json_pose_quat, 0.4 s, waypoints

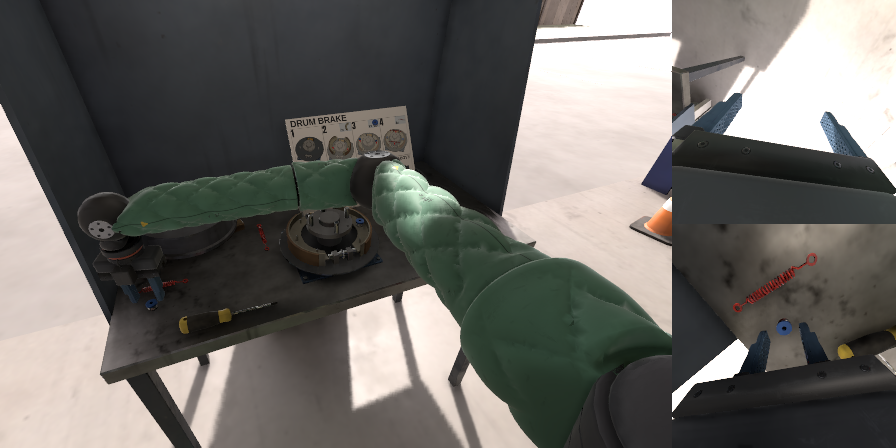R 752 92 861, 0 0 -100, -37 -93 0, 42. L 541 537 1097, 0 0 -100, 0 100 0, 110. Base. Head -29 36. Camera 138 -36 1403, 71 -39 -59, -48 -88 1
{"right": {"position": [0.752, 0.092, 0.861], "rotation": [0.002, -0.982, 0.189, -0.001], "gripper": 0.042}, "left": {"position": [0.541, 0.537, 1.097], "rotation": [0.001, 0.000, -1.000, 0.000], "gripper": 0.110}, "base": [0.000, 0.000, 0.000], "head": [-0.501, 0.624]}

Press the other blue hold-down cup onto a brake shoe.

{"right": {"position": [0.753, 0.092, 0.840], "rotation": [0.001, -0.981, 0.194, 0.000]}, "head": [-0.499, 0.625]}
